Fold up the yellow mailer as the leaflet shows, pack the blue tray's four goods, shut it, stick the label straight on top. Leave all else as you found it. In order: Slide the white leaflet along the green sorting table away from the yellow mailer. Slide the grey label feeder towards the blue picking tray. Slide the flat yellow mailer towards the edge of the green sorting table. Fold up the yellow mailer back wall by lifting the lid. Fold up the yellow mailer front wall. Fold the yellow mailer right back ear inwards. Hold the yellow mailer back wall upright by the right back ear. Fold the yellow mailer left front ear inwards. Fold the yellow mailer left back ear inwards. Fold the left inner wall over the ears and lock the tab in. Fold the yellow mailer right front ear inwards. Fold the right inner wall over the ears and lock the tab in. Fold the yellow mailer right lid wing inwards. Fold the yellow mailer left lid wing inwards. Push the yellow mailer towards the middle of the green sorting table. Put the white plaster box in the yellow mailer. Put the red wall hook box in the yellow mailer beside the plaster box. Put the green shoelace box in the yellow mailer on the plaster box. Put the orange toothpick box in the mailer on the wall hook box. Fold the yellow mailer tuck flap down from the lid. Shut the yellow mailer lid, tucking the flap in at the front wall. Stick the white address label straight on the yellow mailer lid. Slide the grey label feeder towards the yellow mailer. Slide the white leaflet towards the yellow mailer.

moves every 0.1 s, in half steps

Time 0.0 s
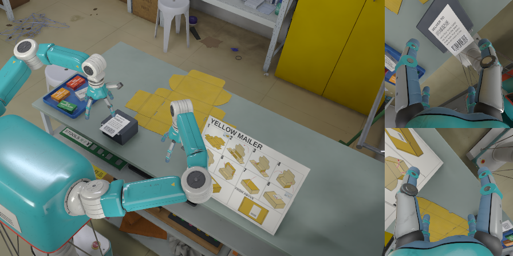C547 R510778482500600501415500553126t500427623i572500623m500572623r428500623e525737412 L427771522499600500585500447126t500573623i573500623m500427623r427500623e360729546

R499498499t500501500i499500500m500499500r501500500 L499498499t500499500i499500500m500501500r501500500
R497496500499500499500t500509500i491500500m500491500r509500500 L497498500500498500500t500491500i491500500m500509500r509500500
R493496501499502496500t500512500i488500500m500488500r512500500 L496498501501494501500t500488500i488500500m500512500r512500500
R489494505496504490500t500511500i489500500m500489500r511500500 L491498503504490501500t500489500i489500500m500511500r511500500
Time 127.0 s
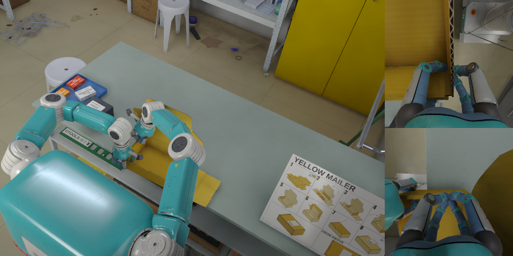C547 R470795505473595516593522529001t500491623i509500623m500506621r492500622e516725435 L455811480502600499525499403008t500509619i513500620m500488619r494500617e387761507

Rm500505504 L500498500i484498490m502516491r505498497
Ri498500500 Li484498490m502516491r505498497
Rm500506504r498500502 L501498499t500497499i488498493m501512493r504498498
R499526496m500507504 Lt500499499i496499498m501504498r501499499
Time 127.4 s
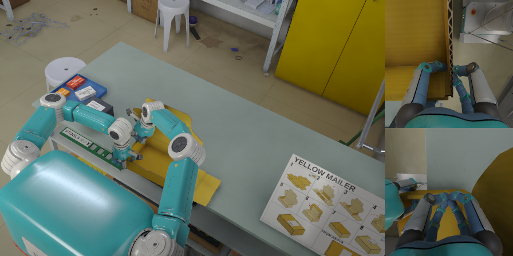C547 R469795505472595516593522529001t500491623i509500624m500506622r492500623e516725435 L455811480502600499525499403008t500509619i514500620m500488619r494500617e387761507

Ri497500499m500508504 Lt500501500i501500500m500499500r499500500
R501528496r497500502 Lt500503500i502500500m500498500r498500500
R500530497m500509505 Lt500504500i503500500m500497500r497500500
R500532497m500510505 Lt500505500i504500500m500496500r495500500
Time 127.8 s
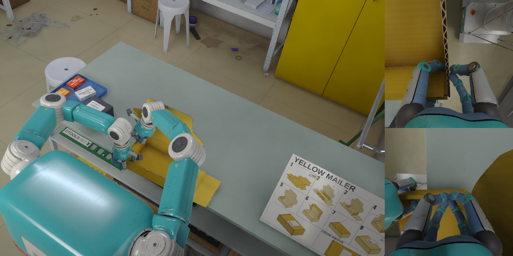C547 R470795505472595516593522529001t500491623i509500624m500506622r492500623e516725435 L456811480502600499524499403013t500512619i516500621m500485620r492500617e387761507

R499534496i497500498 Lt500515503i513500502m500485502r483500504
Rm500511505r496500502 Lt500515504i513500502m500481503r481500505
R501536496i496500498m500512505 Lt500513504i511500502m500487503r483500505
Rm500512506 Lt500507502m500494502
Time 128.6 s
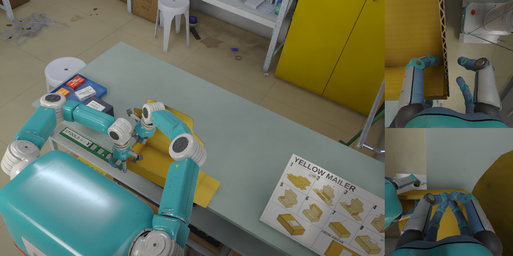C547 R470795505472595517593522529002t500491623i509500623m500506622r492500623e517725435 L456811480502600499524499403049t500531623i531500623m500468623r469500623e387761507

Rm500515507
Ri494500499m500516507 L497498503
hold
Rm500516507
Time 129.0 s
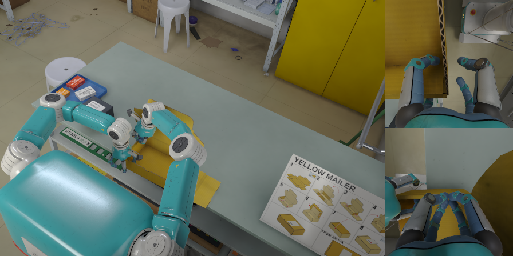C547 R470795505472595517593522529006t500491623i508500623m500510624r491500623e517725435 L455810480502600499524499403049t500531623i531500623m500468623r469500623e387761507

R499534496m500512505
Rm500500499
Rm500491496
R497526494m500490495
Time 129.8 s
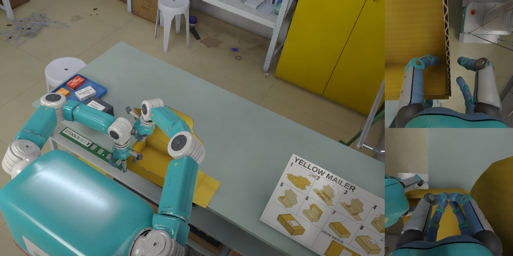C547 R469792505473595515593522529006t500491623i507500623m500510623r488500625e515723434 L455811481502600499524498403049t500531623i531500623m500468623r469500623e387761507

R519452471499502499500i501500500r502500499
R536466451497506500500r503500498
R553476431497510500500
R563480419496510499500m500498500
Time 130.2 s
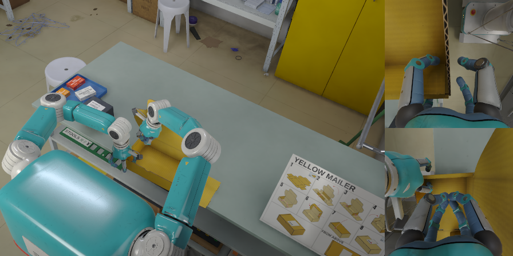C547 R478784493474596515595522524005t500491623i508500624m500510623r491500624e526712428 L455811480502600499524498403049t500531623i531500623m500468623r469500623e387761507

R566480413496510499500e570440443
R558484424494510500500e555450447
R542488443496508499500e539468460
R525494465e523486478
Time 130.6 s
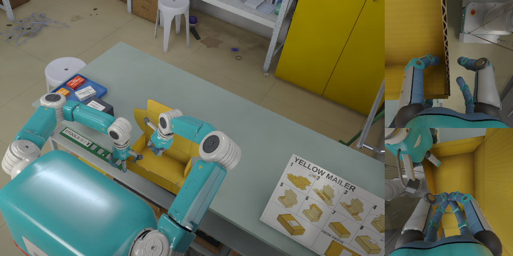C547 R489781479476596514596522518005t500491623i508500624m500509624r491500624e538701417 L455811480502600499524498403049t500531623i531500623m500468623r469500623e387761507

Re509494492
R501498496
hold
hold
R516498490500506503500 L499482499
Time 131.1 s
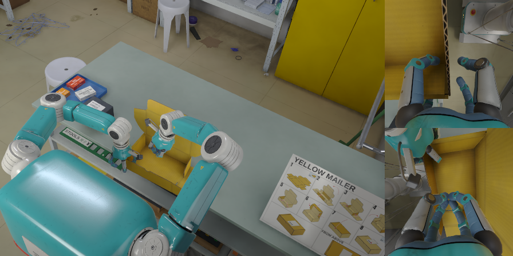C547 R490781478476596514596521518005t500491623i508500624m500509624r491500624e539700416 L455811480502600499524498403049t500531623i531500623m500468623r469500623e387761507

R536500476501512507500 L499462499
R563500458503518509500 L500440497
R583502447503524511500 L500428497
R590502443504526513500e573494418 L500434497
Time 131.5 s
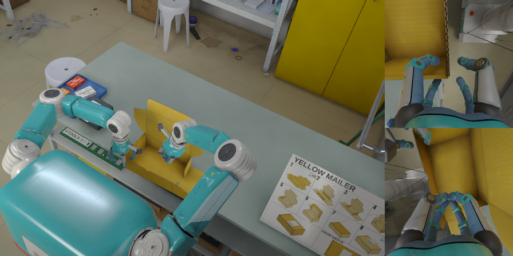C547 R502782471472594518596527506005t500491623i508500624m500509624r491500624e551699406 L455800481502600499524498403049t500531623i531500623m500468623r469500623e388754508

R593504441505528514500e569498411 L501452499t500504500i504500500m500497500r496500500
R593502441505528514500e564504405 L510470513t500505500m500496500
R591502445504528513500 L525480529500498500500r496500500
R593508460504530513500 L555488539501496501500i502500500
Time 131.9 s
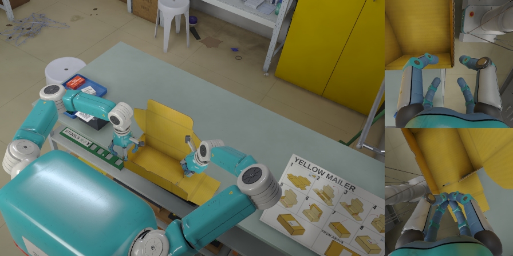C547 R520783460467590527593536490005t500491623i508500624m500509624r491500624e565700385 L457793482502600499525498403056t500535623i534500623m500466623r466500623e390750509

R592514480507532513500 L579496544501496501500
R588522504507534513500 L587506538500496503500
R579528527508534511500 L579518532499496504500
R570536549508532509500 L558542522494498506500
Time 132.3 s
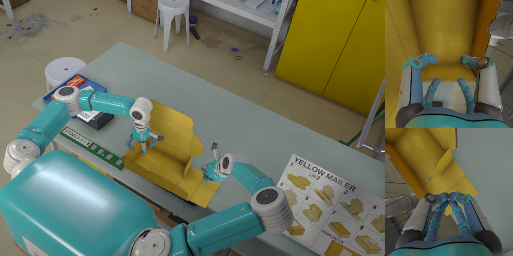C547 R541787460467585541582547468005t500491623i508500624m500509624r491500624e572707375 L475794492499600498528499404058t500536623i535500623m500464623r464500623e405750506

R563542562507526507500 L535564510487498507500
R544548574504516504500 L518568505480498508500
R526550578503508503500e493552571 L506560503479500510500
R510542565 L501546501483500508500
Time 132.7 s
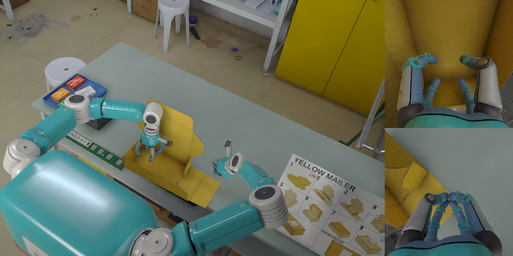C547 R551797473470582548575552459005t500491623i508500624m500509624r491500624e573718386 L480806493493599487529490405058t500536623i536500623m500464623r464500623e412757503

R505528545 L500536500489500505500
R503512520 L501528499494500503500
L499526499
L497526497
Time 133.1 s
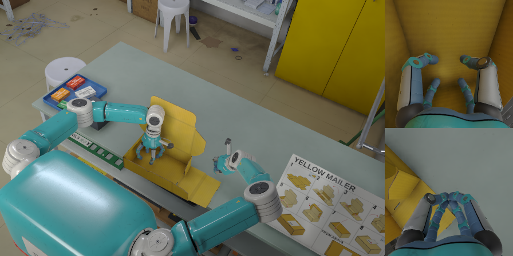C547 R552802481470582549575552459005t500491623i508500624m500509624r491500624e572723392 L481812493490598481530485406057t500536623i534500622m500465622r464500623e414760502

hold
Li502500502
Lm500498503
Li503500503
R500498503 Lm500497503
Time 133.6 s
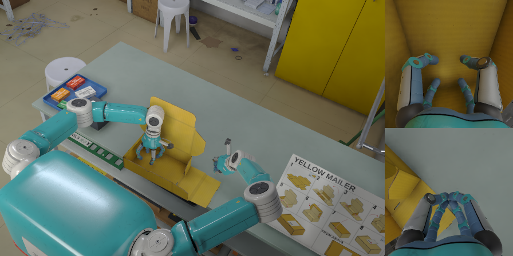C547 R552802481470582549575552459005t500491623i508500624m500509624r491500624e572723392 L481812494491598482529485406057t500536623i534500622m500466622r464500623e414760502

R499504501 Li504500503m500497503
R499514499 Lm500497503
R499528496 Li505500503m500496503
R496538493 Lm500496504
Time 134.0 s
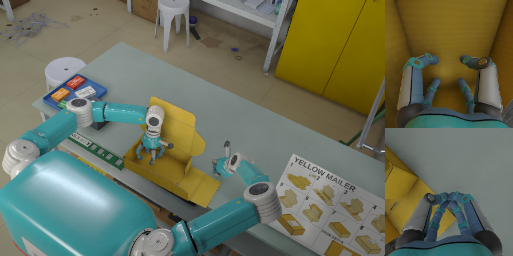C547 R552806480470582549575552459005t500491623i508500624m500509624r491500624e572725392 L481812494491598482530485406056t500536623i534500623m500466622r464500623e414760502

R496540493 Li506500503
R497532494 Lm500495503
R497520491 Li507500502
R495508486 Lm500494503
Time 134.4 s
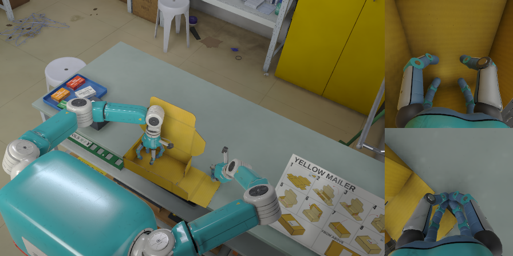C547 R551812478470582549575552459004t500491623i508500624m500508623r491500624e572728393 L481812494491598482529486406056t500536623i534500623m500466623r464500623e414759502

R490502479 Li508500502
R488502476 Lm500493503
R485500473 Li509500502
R483500471m500501500r499500500
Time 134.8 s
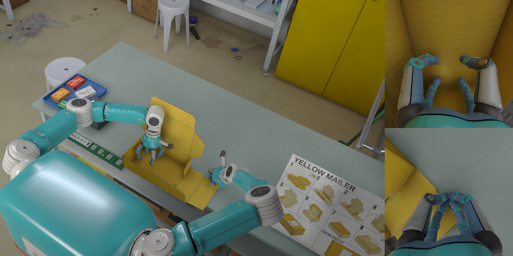C547 R548812473470582549575552459004t500491623i509500624m500508623r493500623e573725390 L481812493491598482529486406056t500536623i533500623m500466623r464500623e414759502

R483500474 Li510500502m500492503
R486502477 Lm500491503
R492492486r498500501 Li511500502
R499476501 L497528500m500490503
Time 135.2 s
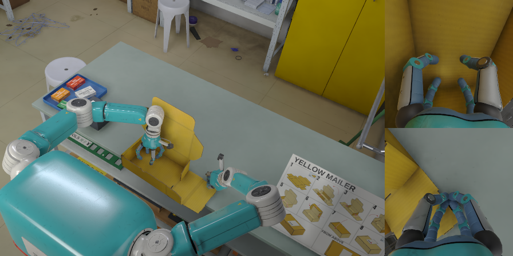C547 R546811469470582549575552459005t500491623i508500624m500509623r492500623e573722388 L481812493491598482529485406055t500536623i534500623m500467623r464500623e413760502

R503460500m500499500 L497528500493500504500i511500502m500489503
R502448482497502503500 L497528500491500506500m500488503
R496444456493502504500 L497530500490500507500i512500502
R490438435491504506500r501500500 L497532500490500507500m500487502
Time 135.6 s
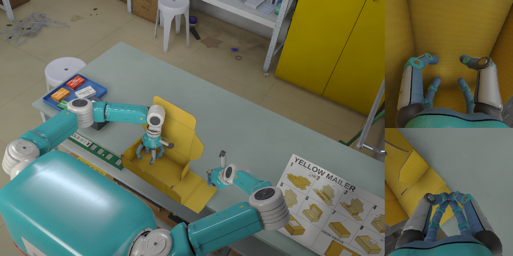C547 R546800462469583547573552457005t500491623i508500624m500509624r491500623e573715382 L481812493489597479530483406055t500536623i534500623m500467623r464500623e415759502

R480436425490504507500 L497532500489502505500i513500502
R466440422489502508500 Lm500486502
R447452431486500508500e501476438 L497534500493500504500
R426466447486500508500e502492462 Li513500503m500485503
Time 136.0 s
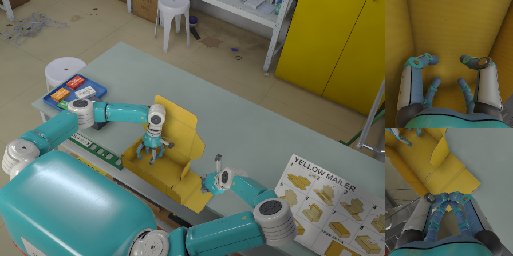C547 R536788446465584541570552451005t500491623i508500624m500509624r491500624e573706367 L481812493488597477530481406056t500536623i534500622m500467622r464500623e415760501

R412476458487498507500 Li514500503m500484504
R404482465487498507500 Li515500504
R414484472489498508500 Li516500504m500483504
R435490479491498506500
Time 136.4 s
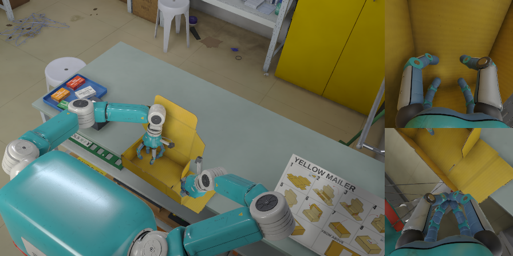C547 R519785439461586534568552448005t500491623i508500624m500509624r491500624e570701368 L481812493488597477530481406055t500536623i533500622m500467622r464500623e416759501

R463494488496498504500 Li517500503m500482504
R486496497497500503500
Li518500503m500481504
Li519500503m500480503
hold
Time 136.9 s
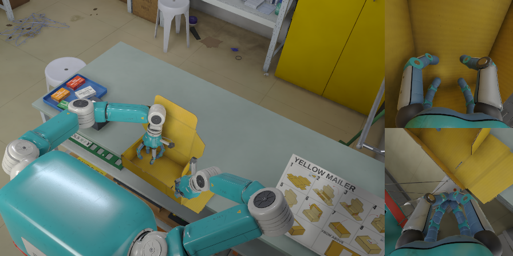C547 R513784436460586532567551447005t500491623i508500624m500509624r491500624e568699370 L481812493488597477530482406055t500536623i533500622m500467622r464500623e416759501

Li520500503m500479503
R503500506
R504502507 Li521500503m500478503
R503502509 Lm500477503
Li522500503
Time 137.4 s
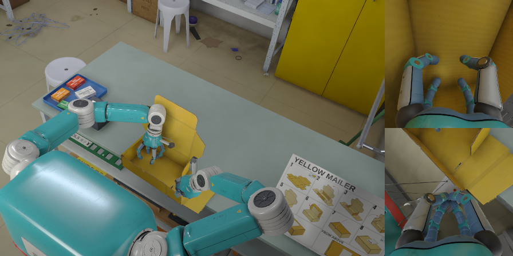C547 R514785437459586532567552447005t500491623i509500624m500509624r491500624e569699370 L481812493488597477530482406055t500536623i533500622m500467622r464500623e416759501

Lm500476503
R503500503 Li523500503
Lm500475503
Rt500502500i500500499 Li524500503
Rt500507499i500500501m500501502r498500502
Rt500520495i507500505m500503503r496500504 Li525500502m500474502
Rt500528489i509500506m500506506r492500506 Li526500502
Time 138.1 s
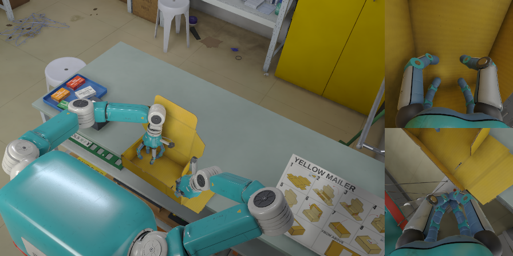C547 R514785437460586532567552447001t500497624i511500626m500511625r489500626e569699370 L481812493488597477530482406055t500536623i533500623m500467623r464500623e415759501

Rt500527486m500507505r493500505 Lm500473502
Ri500500501m500506503r497500503 Li527500502
Rm500499500 Lm500472502
Ri498500500m500497500r501500500 Li528500501
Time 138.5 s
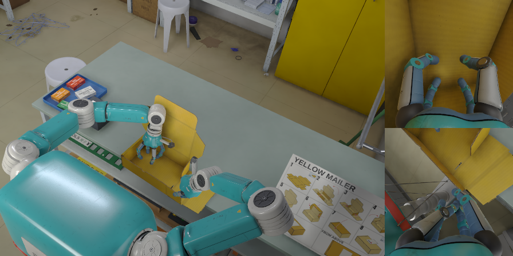C547 R514785437460586532567552447000t500517615i516500629m500523631r482500631e569699370 L481812493488597477530482406055t500536623i533500623m500467623r464500623e415759501

Rm500497500r499500500 Lm500471501
R499504501500498500500i500500501m500495499r500500499 Li529500501
R489512497503492503500i501500501m500493498r501500499 Lm500470501
R478524488506484503500t500506495i502500501r501500499 Li530500501
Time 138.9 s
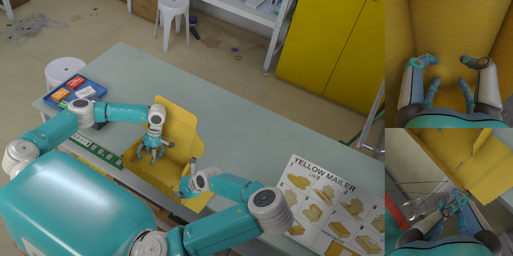C547 R512786437458585532568552449000t500518615i516500630m500523632r486500630e569700371 L481812493488597477530481406055t500536623i533500623m500467623r464500623e415759501

R465536481510474504500m500496499r496500501
R459546481511472506500m500496499 Li531500500m500469501
R468550492508478506500t500505496m500495499 Lm500469500
R487548507504484504500t500504496m500495499 Li532500500
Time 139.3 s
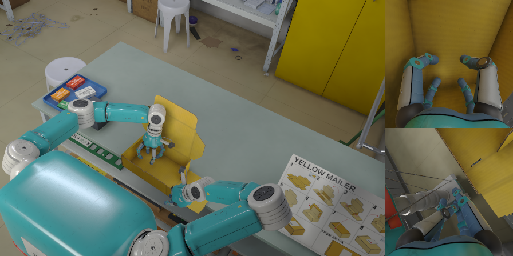C547 R505794433451582530574557465000t500518614i518500631m500523631r485500630e570705378 L481812493488597477530481406056t500536623i534500623m500466623r464500623e415759501

R517538523501488501500r499500500 Lm500469500
R540524536501490499500 Lm500468500
R552512547501488496500
R550506557503484494500t500505495r501500499 Li531500500
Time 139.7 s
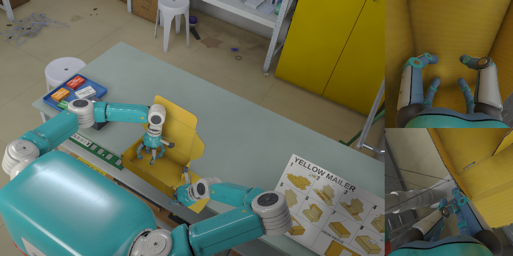C547 R511801439448582526578558474000t500518614i517500631m500523631r486500630e575716378 L481812493489597477530481406057t500536623i535500623m500466623r464500623e415759501

R537506567504478496500r501500499
R519508574506474497500r495500501e494538551
R496512576508474500500t500505495i502500500 Li531500499m500468500
R475514572511474506500i503500501
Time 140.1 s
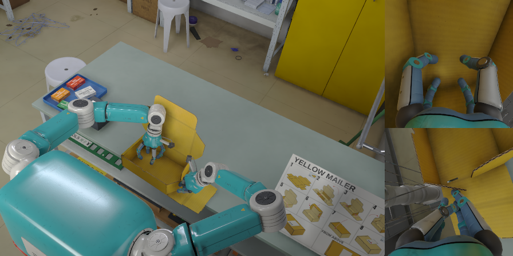C547 R515802454446582520582557491000t500518614i515500630m500523631r489500629e574725387 L481812493489597477530481406057t500536623i535500623m500465623r464500623e415759501

R460516559511472511500t500504496i504500501
R450512546514472514500i505500501
R446510533514472517500m500496499 Li529500500
R452506519512476516500
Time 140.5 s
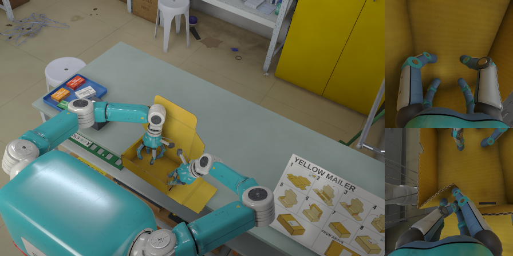C547 R504805463434574515575564513000t500518614i518500631m500523631r487500630e572738397 L481812493489597477529481406057t500536623i537500623m500465623r464500623e415759501

R460504508508482511500i501500500m500496499r495500501 Li528500500
R472502502506490506500i499500500m500495499
Ri498500500r494500501 Li527500501
Rr493500501
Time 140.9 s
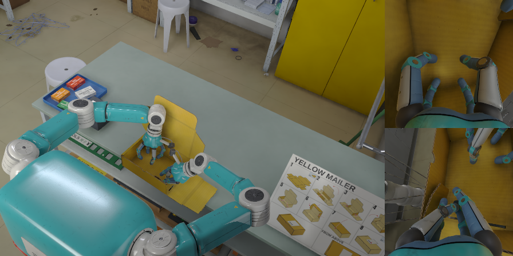C547 R498805464429570513570567523000t500518614i519500631m500523631r487500630e570742399 L481812493489597477529481406057t500536623i537500623m500465623r464500623e415759501

R503500503499500501500r493500500
Rr492500500 Li526500501
hold
Rr492500500 Li525500501
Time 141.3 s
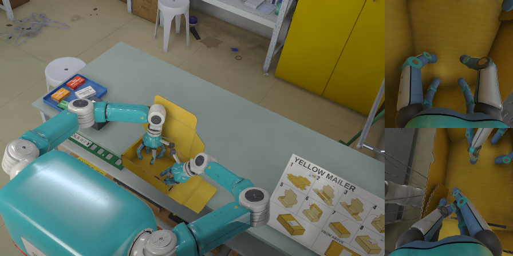C547 R498805463429569512570568523000t500518614i518500631m500523631r485500630e570743399 L481812493489597477529481406057t500536623i537500623m500465623r464500623e415759501

Rr494500500
Rt500504497
R500502503r495500501 Li524500502
Rm500495498r496500501
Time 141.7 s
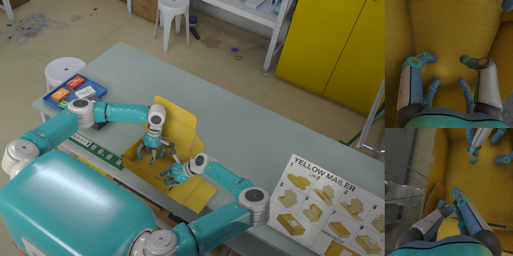C547 R498805464429569512570568523000t500518614i518500631m500523631r481500629e570743399 L481812493489597477529481406057t500536623i537500623m500465623r464500623e415759501

Rt500504495
R501502501t500504496r497500501 Li523500502
Rt500504496m500498500
Rt500503497r498500501
R510500504499504499500
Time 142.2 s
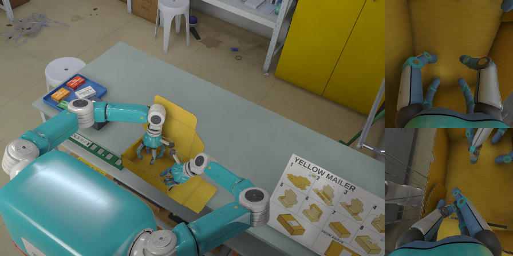C547 R498805463429569512570568522000t500519613i518500631m500524631r482500629e570743399 L481812493489597477530481406057t500536623i537500623m500465623r464500623e415759501

R521498505496508496500 Li522500502
R531490506497510491500r498500501
R535482508503510489500e507460485
R530464510512506486500r499500501e506448486
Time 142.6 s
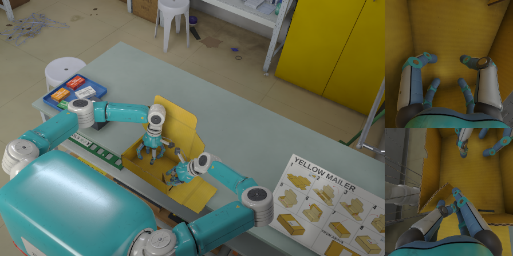C547 R504802464435574518576562518000t500519613i518500631m500523631r479500631e571737397 L481812493489597477530481406057t500536623i537500623m500465623r464500623e415759501

R520448512519502485500
R513440513524500485500 Li521500502
R513438513526500486500r502500500
R510450510521500488500r503500500
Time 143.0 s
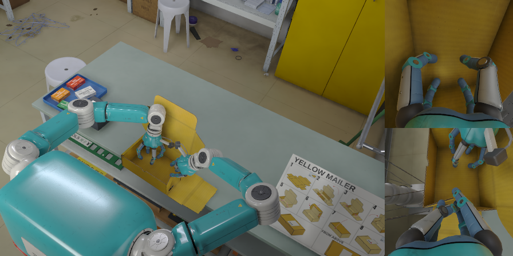C547 R507790466444576532582549528000t500519613i518500631m500523631r479500631e572726392 L481812493489597477530481406057t500536623i537500623m500465623r464500623e415759501

R507466507514500492500
R513480493509504497500
R523492475506510503500r501500500 Li520500503
R538496450508520509500r499500500
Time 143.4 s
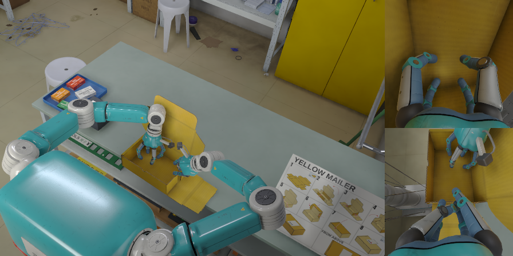C547 R511786462447574540584546527000t500519613i518500631m500523631r481500631e574721386 L481812493489597477530481406058t500536623i537500623m500465623r464500623e415759501

R549494427510528513500r498500500e527484387
R556492415511532514500e520484369 Li520500502
R555492416511532514500r498500500e510494364
R543494433510526513500r499500500e503502383 Li520500502
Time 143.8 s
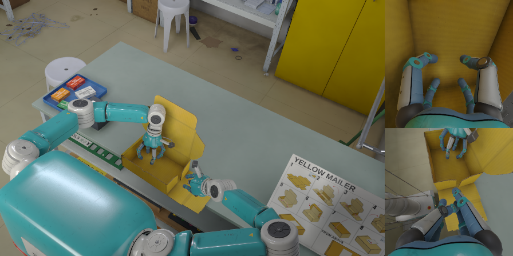C547 R522784444451565558584553512000t500519613i518500631m500523631r484500630e578718359 L482812493489597477530481406058t500536623i536500624m500464623r464500623e415759501

R532496452507518510500r497500500e496506415
R519498476504510504500e496504450
Rr496500501e497502486
Li519500502
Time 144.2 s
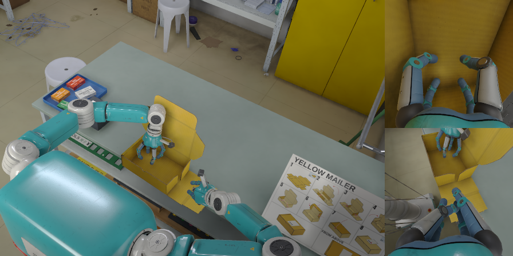C547 R525783439453561564583556508000t500519613i518500631m500523631r485500630e577719347 L482812493489597477530481406058t500536623i536500624m500464623r464500623e415759501

hold
Rr497500500
Rt500504496r497500500
R503500506t500503497
